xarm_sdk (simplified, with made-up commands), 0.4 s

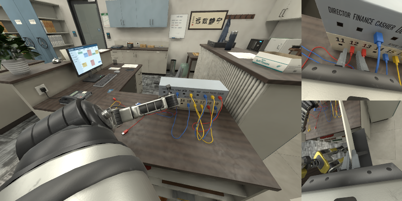R 453 -323 329, 4 58 -82, 77 -54 -35, 4. L 523 463 89, 57 57 -60, 71 -71 0, 28. Base. Head 55 35. Camera 91 72 501, 47 67 -57, 82 -57 0
right.set_servo_cartesian([452.5, -323.0, 328.6, -157.0, -27.7, 43.7])
right.set_gripper_position(30)
left.set_servo_cartesian([523.4, 463.2, 88.6, 179.7, -53.4, 45.3])
left.set_gripper_position(216)
base.move(0.0, 0.0, 0.0)
head.move(55.1, 35.0)

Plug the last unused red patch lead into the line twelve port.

right.set_servo_cartesian([451.8, -323.1, 330.2, -156.6, -27.7, 43.5])
right.set_gripper_position(0)
left.set_servo_cartesian([486.9, 425.1, 144.0, 179.8, -51.9, 38.6])
base.move(0.1, 0.1, 0.0)
